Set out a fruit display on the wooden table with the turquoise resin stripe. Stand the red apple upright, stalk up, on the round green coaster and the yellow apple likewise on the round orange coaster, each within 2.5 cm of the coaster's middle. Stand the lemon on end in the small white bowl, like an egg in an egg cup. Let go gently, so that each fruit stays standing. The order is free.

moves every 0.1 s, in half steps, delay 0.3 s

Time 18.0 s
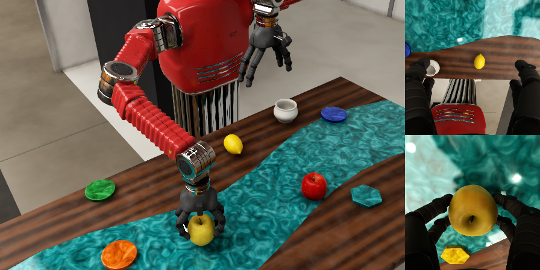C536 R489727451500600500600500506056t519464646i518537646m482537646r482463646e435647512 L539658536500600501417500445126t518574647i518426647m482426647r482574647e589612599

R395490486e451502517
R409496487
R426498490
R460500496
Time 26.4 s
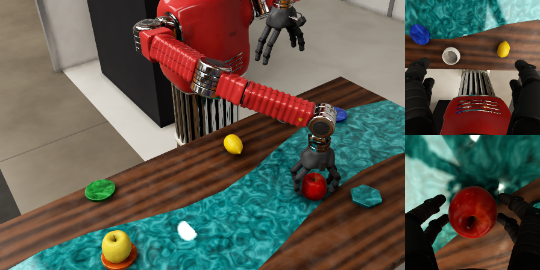C536 R573732494500600500600500506079t518451646i518547646m482547646r482454646e500654526 L554657567500600500417500445126t518574647i518426647m482426647r482574647e614611622

Rt500509500i500493500m500492500r500507500
Rt500511500i500490500m500489500r500510500
Rt500511500i500499500m500501500r500500501
Rt500504499i500492499m500491499r500509499
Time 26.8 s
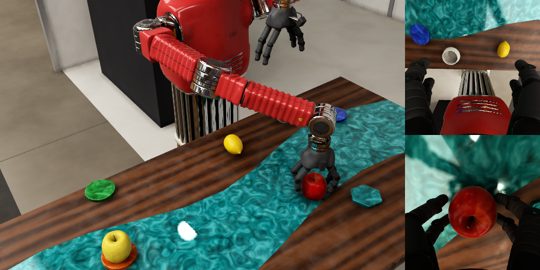C536 R573732494500600500600500506069t518456646i518541647m482542647r482458646e499654526 L554657567500600501417500445126t518574647i518426647m482426647r482574647e614611622

Rt500511498i500479496m500479496r500522496
Rt500518495i500467491m500466491r500533491
hold
R498496502m500470491
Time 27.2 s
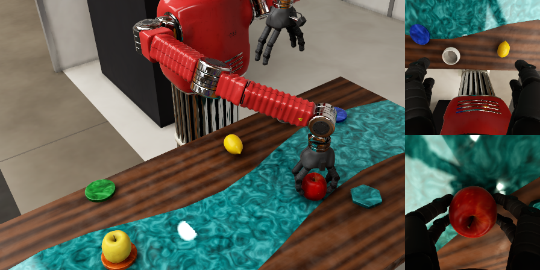C536 R573732494500600500600500506058t519464647i518539647m482540647r482461647e499654526 L554657567500600501417500445126t518574647i518426647m482426647r482574647e614611622

Ri500472492m500470492
hold
hold
R480480503
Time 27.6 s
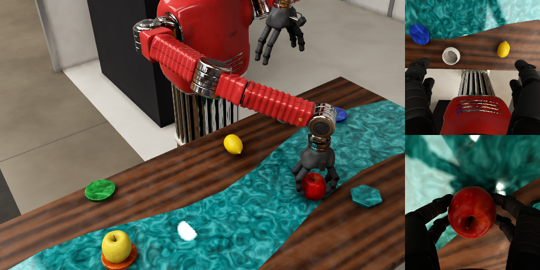C536 R573732494500600500600500506054t519465646i518535646m482536646r482462646e499654526 L554657567500600501417500445126t518574647i518426647m482426647r482574647e614611622

R458464506
R426458506
R403464510
R391470510e386456461
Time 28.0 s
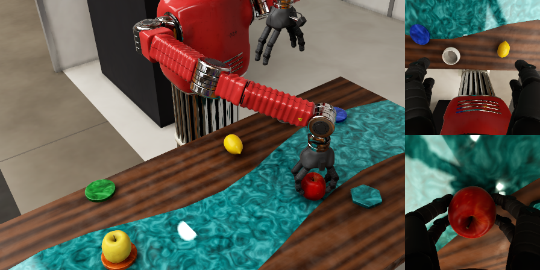C536 R573732495500600500600500506054t519465646i518535646m482536646r482462646e498653525 L554657567500600501417500445126t518574647i518426647m482426647r482574647e614611622

R389476510e389462472
R387480512e391468482 Le498496502
R385484511e387476488
R385482509e388480494
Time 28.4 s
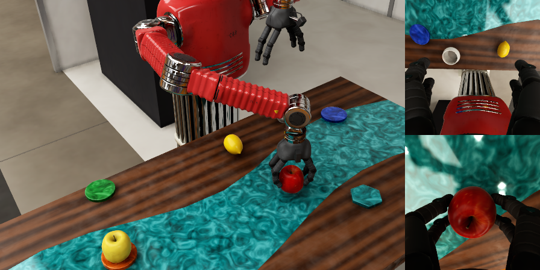C536 R553725496500600499600500506054t519465646i518535646m482536646r482462646e476643516 L554657567500600501417500445126t518574647i518426647m482426647r482574647e614611622

R385488511e390488502
R387490512e393494508
R385492511e391494516
R387490512
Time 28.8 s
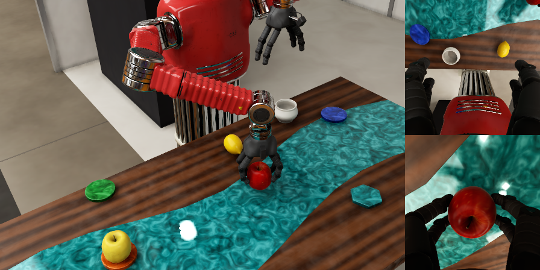C536 R532722497500600499600500506054t519465646i518535646m482536646r482462646e452638512 L554657567500600501417500445126t518574647i518426647m482426647r482574647e614610622

R385490511
R385492509
R387494512
R389496512
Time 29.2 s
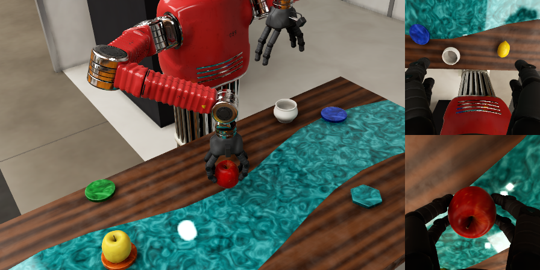C536 R509721499500600499600500506054t519465646i518535646m482536646r482462646e429637515 L554658567500600501417500445126t518574647i518426647m482426647r482574647e614611622

R389498512
R385498511
R387498510
R403498508
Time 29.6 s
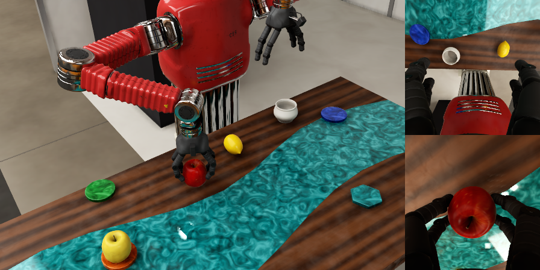C536 R485720500501600500600499506054t519465646i518535646m482536646r482462646e405641524 L554657567500600501417500445126t518574647i518426647m482426647r482574647e614611622

R423498508
R460498504
R486498501
hold
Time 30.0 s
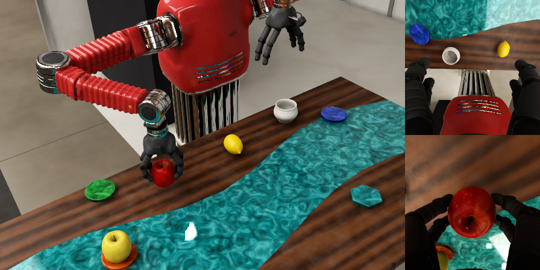C536 R459720502501600500600499506054t519465646i518535646m482536646r482462646e385650538 L554657567500600501417500445126t518574647i518426647m482426647r482574647e614611622

R500496502
R496494502
R476494503
R448494505
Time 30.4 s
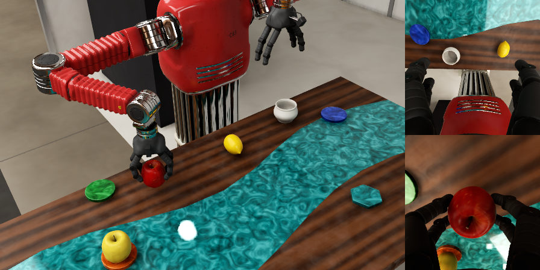C536 R454721502500600500600500506054t519465646i518535646m482536646r482462646e382653542 L554657567500600501417500445126t518574647i518426647m482426647r482574647e614611622

R421494510
R403496510
R397498510
R395502510e465542580
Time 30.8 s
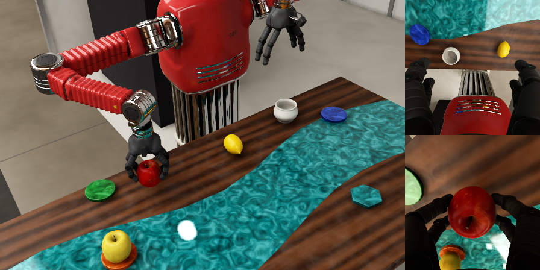C536 R448720503500600500600500506054t519465646i518535646m482536646r482462646e379655546 L554657567500600501417500445126t518574647i518426647m482426647r482574647e614611622

R397510510e474542575
R403518510
R419528507
R444532505500498502500
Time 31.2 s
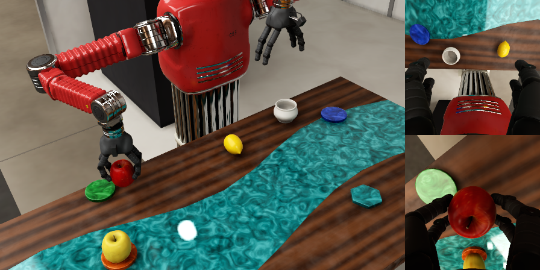C536 R427720504500600500600500506054t519465646i518535646m482536646r482462646e369664563 L554657567500600501417500445126t518574647i518426647m482426647r482574647e614610622

R472526502
R488518503t500514497i501479495m501478495r501525494
R498506502t500505499i500493499m500492499r500509499
Rt500499500i500500501m500500501r500499500
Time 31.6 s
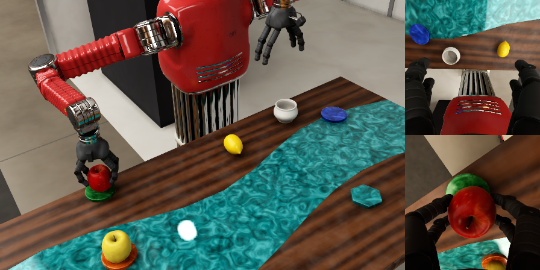C536 R410726505500600500600500507054t519465646i518535646m482536646r482462646e366669574 L554657567500600501417500445126t518574647i518426647m482426647r482574647e614610622

Ri500501500m500501500
Rt500499500
Ri500500499m500500499r500499500
Rt500497500i500502500m500502500r500498500
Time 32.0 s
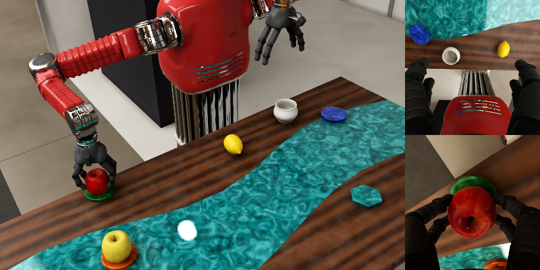C536 R409729506500600500600500507056t519464646i518536646m482537646r482461647e365669575 L554657567500600500417500445126t518574647i518426647m482426647r482574647e614610622

Rt500493500i500507500m500506500r500494500
Rt500490500i500510500m500509500r500492500
Rt500494500i500508500m500506500r500494500
Ri500503500r500498500
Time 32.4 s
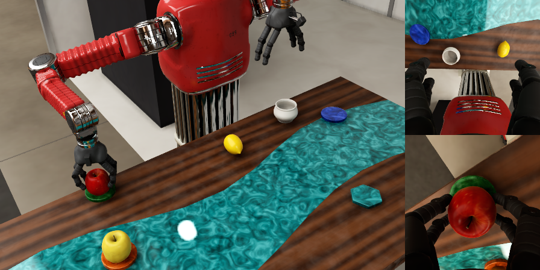C536 R409729506500600500600500507060t519462646i518538646m482539646r482459647e365669575 L554657567500600500417500445126t518574647i518426647m482426647r482574647e614610622

Rr500501500
hold
hold
R500474502t499496500i500503500m500504500r500497500e502506498 L486520499498500502500t500496500i500504500m500504500r500496500
R500448502t499493500i500507500m500507500r500494500e502502496 L468544496496500502500t500493500i500507500m500507500r500493500
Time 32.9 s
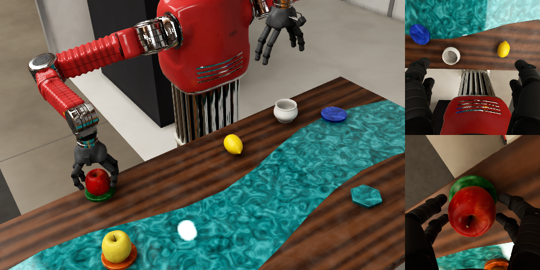C536 R409729506500600500600500507077t519454646i518547647m482546647r482453647e365669575 L554657567500600500417500445126t518574647i518426647m482426647r482574647e614610622

R500424500t500491500i500509500m500509500r500491500e502502494 L454564495494502504500t500490500i500510500m500510500r500490500
R498410500e501482488 L446574495492502506500t500490500i500510500m500510500r500490500
R500402502e497460488 L444582497490502507500t500491500i500510500m500510500r500490500
R500406502t500499500e497454488 L444582495488502507500t500493500i500511500m500511500r500489500
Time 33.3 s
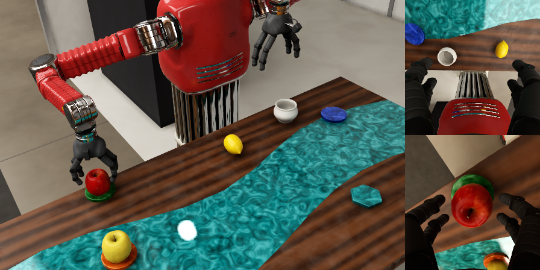C536 R409722506500600500600500507086t518449646i518551647m482551647r482449647e365670575 L550664566499600499417499445121t518569647i518432647m482432647r482568647e613612620

R500422500e499458486 L444580495486502507500t500495500i500511500m500511500r500489500
R500442500e501468488 L442582495486502507500t500495500i500504500m500504500r500496500
R500468500 L442582495488502507500t500494500i500504500m500504500r500496500
R500484500 L442582495487504509500t500499500i500501500m500501500r500499500
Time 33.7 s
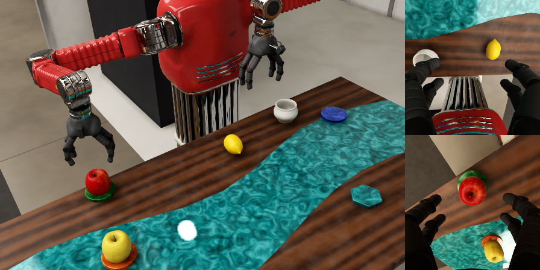C536 R409702506500600499600500507095t519444646i518555647m482556647r482444647e365663573 L538681565495599491416491446097t518557647i518444647m482444647r482556647e612618613

L442582497488504507500t500495501i500516500m500516500r500484500
L446578497488502507500t500502500i500501500m500501500r500499500
L454566495492500506500t500498500i500500499m500500499r500500499
L462552496494500504500t500498499
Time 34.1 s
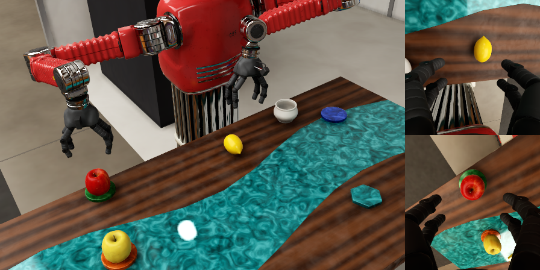C536 R409697506500600500600500507095t519444646i518556647m482556647r482444647e365659572 L526700563489598482416481450088t518553647i518449647m482449647r482551647e607626605

L478528499i500498500m500498500r500502500
Li500499500m500499500r500501500
hold
hold
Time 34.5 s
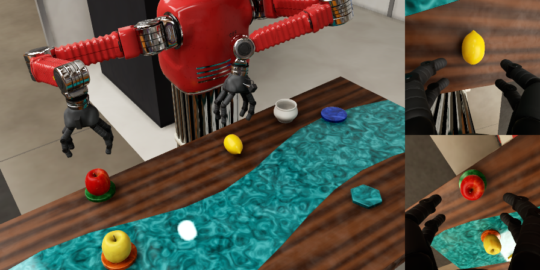C536 R409697506500600500600500507095t519444646i518556647m482556647r482444647e365659572 L517712561486596477416477451083t518551647i518452646m482452646r482548646e602634597

hold
hold
L494520500t500496500i500504500m500504500r500496500
L488544497t500495500i500505500m500505500r500495500
L484566497i500505500m500505500r500495500e479536479
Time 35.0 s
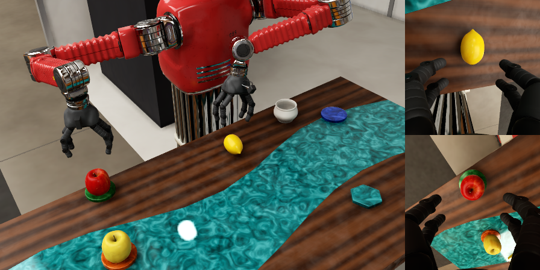C536 R409697506500600500600500507095t519444646i518556647m482556647r482444647e365659572 L516713562486596476416476451082t518549647i518451646m482451646r482549646e601635596

L482574495500502500500t500497500i500505500m500505500r500495500
L484564495r500496500
L488546495t500497500
L496522496t500497500i500505500m500505500r500495500
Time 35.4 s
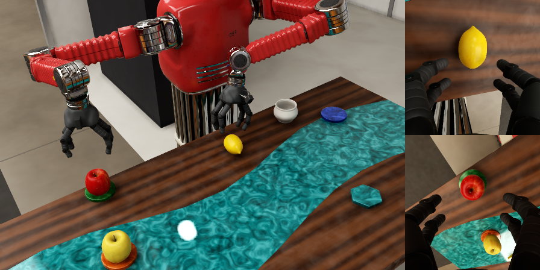C536 R409697506500600500600500507095t519444646i518556647m482556647r482444647e365659572 L514724561486596477416476451073t518545647i518456646m482456646r482544646e598640593

Lt500491499i500513499m500513499r500487499
Lt500499500i500502500m500502500r500499500
L500498502t500499500i500500501m500500501r500500501
Lt500499501i500500501m500500501r500500501
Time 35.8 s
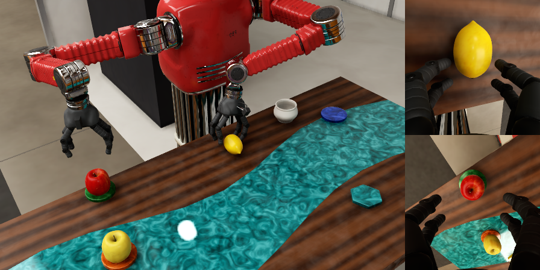C536 R409697506500600500600500507095t519444646i518556647m482556647r482444647e365659572 L512732560486596477416476452065t518541647i518460646m482460646r482540646e595647591

Lt500494500i500506500m500506500r500494500
Lt500490500i500510500m500510500r500490500
Lt500489500i500511500m500511500r500489500
Lt500495500i500504500m500512500r500488500
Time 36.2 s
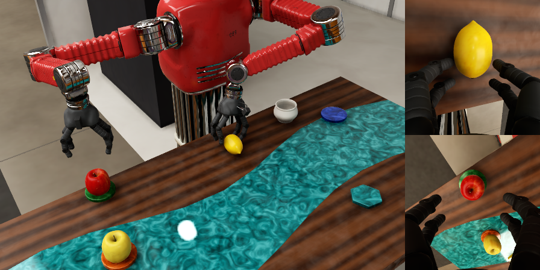C536 R409697506500600500600500507095t519444646i518556647m482556647r482444647e365659572 L512732560486596476416476452058t518538647i518464647m482464647r482536647e595647591

Lt500496499i500507498m500505499r500495499
Lt500487496i500521493m500515494r500485494
Lt500478493i500532488m500524489r500476489
Lt500475491i500534486m500525488r500475488
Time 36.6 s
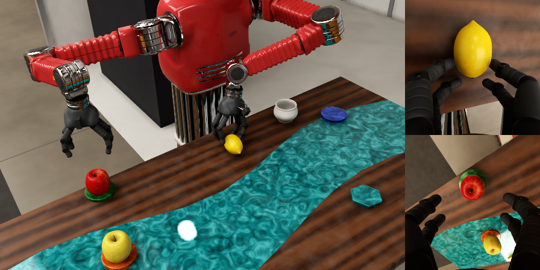C536 R409697506500600500600500507095t519444646i518556647m482556647r482444647e365659572 L512732560486596476416476452048t518532647i518468648m482476647r482524647e595647591

Lt500473491i500536486m500518492r500482492
Lm500511496r500489496
hold
Li500536486
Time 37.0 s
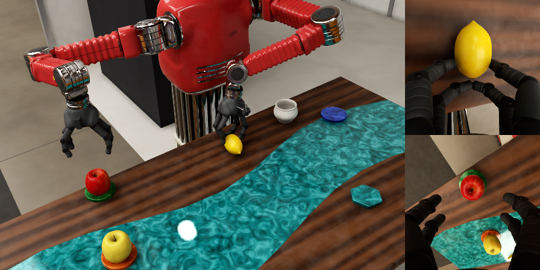C536 R409697506500600500600500507095t519444646i518556647m482556647r482444647e365659572 L512733560486596477416476452043t518530646i518471646m482494639r482506639e595647591

hold
L500492500
L502474502502498502500
L506450504506498504500
L516430509513496511500
L525422513521492519500
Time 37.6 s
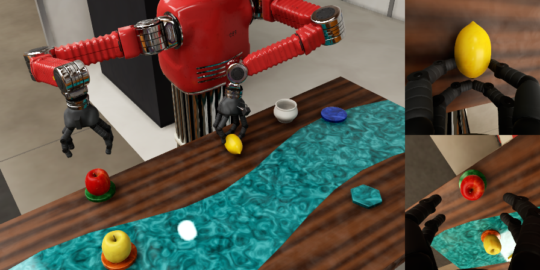C536 R409697506500600500600500507095t519444646i518556647m482556647r482444647e365659572 L512732560486596477416476452042t518529646i518471646m482494640r482506640e595647591

L535428518525490523500
L541440522525490523500
L543452524527490522500
L543460524527490522500e551514549
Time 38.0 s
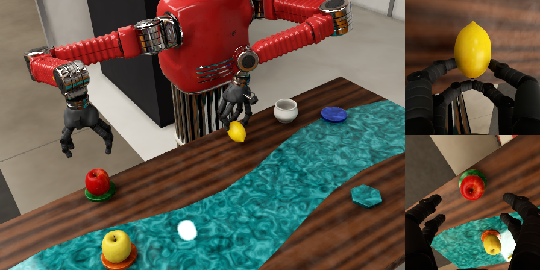C536 R409697506500600500600500507095t519444646i518556647m482556647r482444647e365659572 L516718562477596487421473445042t518529646i518471646m482494640r482506640e603642596

L545466523527490524500e555520555
L543472524525492523500
L543474524525492523500
L543478524527490522500
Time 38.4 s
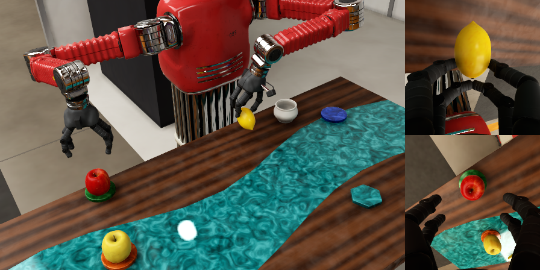C536 R409697506500600500600500507095t519444646i518556647m482556647r482444647e365659572 L524708568461592502430472434042t518529646i518471646m482494640r482506640e616644608

L537482520523492519500
L529488518517494515500
L515492511510496509500
hold
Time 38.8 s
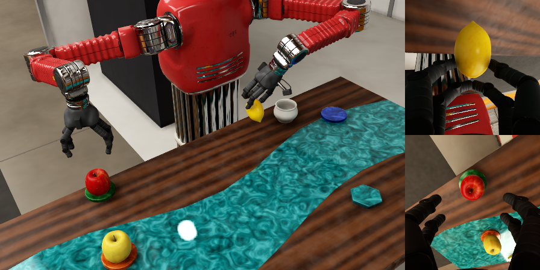C536 R409697506500600500600500507095t519444646i518556647m482556647r482444647e365659572 L533703573446583515440474425042t518529646i518471646m482494640r482506640e625650619

hold
hold
L519496511506498504500
L539494522513496511500
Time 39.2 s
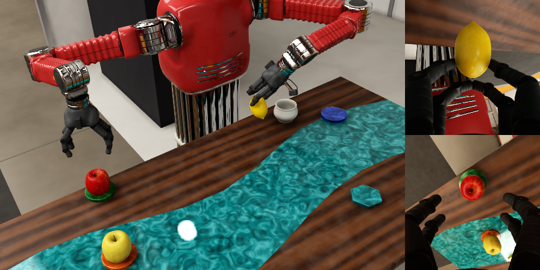C536 R409697506500600500600500507095t519444646i518556647m482556647r482444647e365659572 L536702575440578518443475422042t518529646i518471646m482494640r482506640e628653624

L550494531519494517500
L552496531523492521500
L550496531527490524500
L546498529527490522500
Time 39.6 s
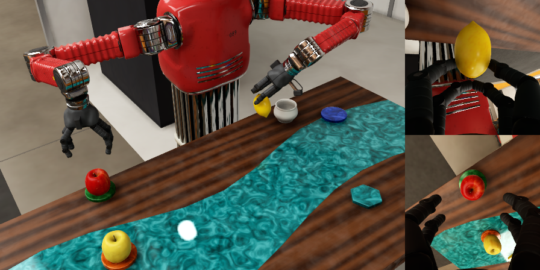C536 R409697506500600500600500507095t519444646i518556647m482556647r482444647e365659572 L541702578436574522446477419042t518529646i518471646m482494640r482506640e630655627

L545498527527490522500
L545500527527490524500e512520543
L545500527525492523500
L546502529525492523500
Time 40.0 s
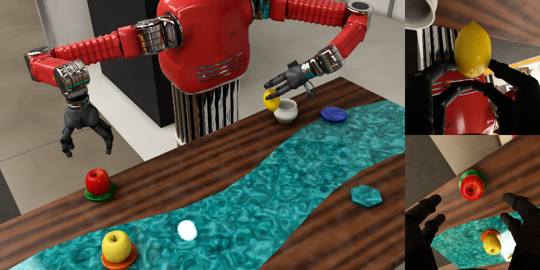C536 R409697506500600500600500507095t519444646i518556647m482556647r482444647e365659572 L549701584425560528454483413042t518529646i518471646m482494640r482506640e634661639

L548502533527492522500
L550512533525492521500
L543538526519492517500
L531564520513494511500
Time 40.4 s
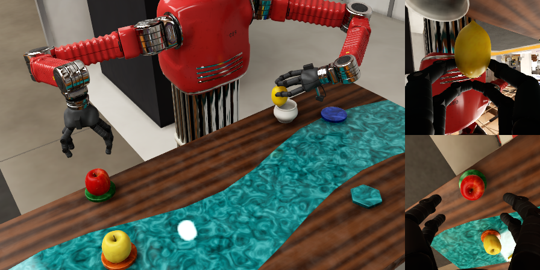C536 R409697506500600500600500507095t519444646i518556647m482556647r482444647e365659572 L560701591413537532464493407042t518529646i518471646m482494640r482506640e636666648

L513568511508498504500
L504558504
L498538502e495514488
L500520502t500481495i500528492m500508496r500492496e498502492
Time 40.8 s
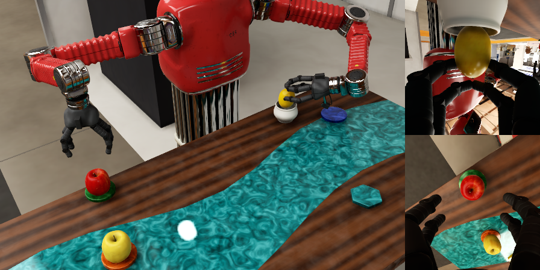C536 R409697506500600500600500507095t519444646i518556647m482556647r482444647e365659572 L568710596408523531469502405042t518529646i518471646m482494640r482506640e636672655

Lt500493499i500510499m500503499r500497499
Lt500501500i500500501m500499500r500501500
L498496500i500500499
Li500500499m500499500r500501500
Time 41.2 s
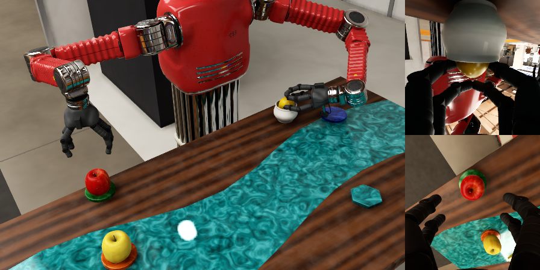C536 R409697506500600500600500507095t519444646i518556647m482556647r482444647e365659572 L568718596408523531469502405043t518529646i518471646m482494640r482506640e635676654

Lt500501500
Lt500503500i500499500m500498500r500502500
Lt500507500i500495500m500489503r500511503
Lt500512500i500490500m500478505r500522505
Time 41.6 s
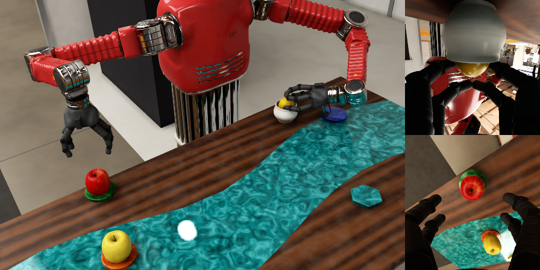C536 R409697506500600500600500507095t519444646i518556647m482556647r482444647e365659572 L568718596408523531469502405048t518531646i518467647m482493641r482508641e635676654

Lt500514500i500490500m500473505r500526505
Lt500512500i500495500m500479503r500521503
Lt500503500i500499500m500487501r500513501
Lt500496500i500502500
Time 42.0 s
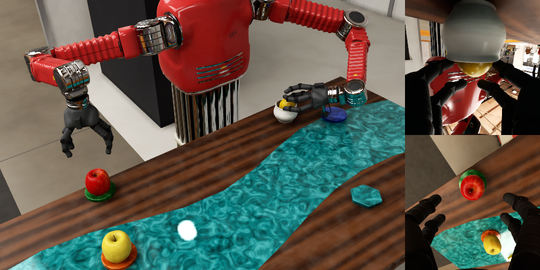C536 R409697506500600500600500507095t519444646i518556647m482556647r482444647e365659572 L568718596408523531469502405063t518540646i518461647m482479645r482521645e635675654

Lt500494500i500503500m500497500r500503500
Lt500494500
Lt500496500r500501500
Lt500497500
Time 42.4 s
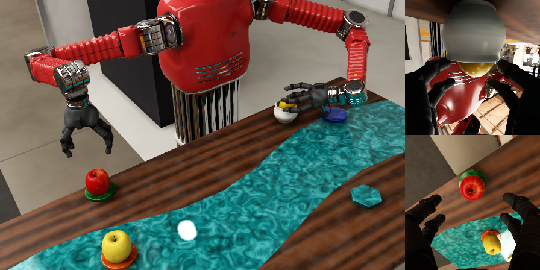C536 R409697506500600500600500507095t519444646i518556647m482556647r482444647e365659572 L568718596408523531469502405072t518546646i518459647m482463647r482537647e635675654

hold
L502494500t500501500i500498500m500497500r500503500
L510472499t500505500i500494500m500494500r500506500
L518446495t500508500i500491500m500491500r500509500
L526420495t500511500i500489500m500489500r500511500
L528404500t500511500i500488500m500488500r500512500
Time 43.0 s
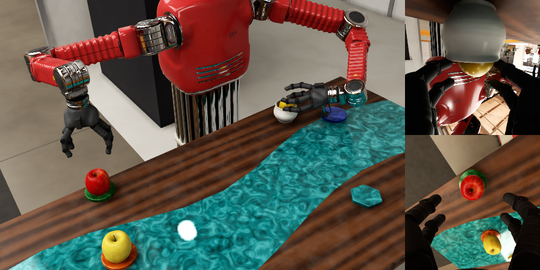C536 R409697506500600500600500507095t519444646i518556647m482556647r482444647e365659572 L568718596408523531469502405063t518540647i518461647m482461646r482539646e635675654

L526396507t500508500m500491500r500509500
L519400515e509458523
L511412517t500502500e507464520
L505432518e505472518
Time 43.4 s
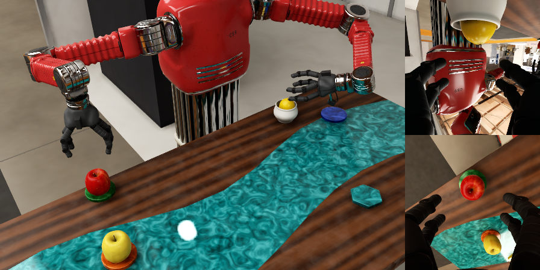C536 R409697506500600500600500507095t519444646i518556647m482556647r482444647e365659572 L573703595408523531469502405086t518551647i518449647m482450647r482550647e637669656

L503462512m500499500r500501500
hold
hold
L498498500
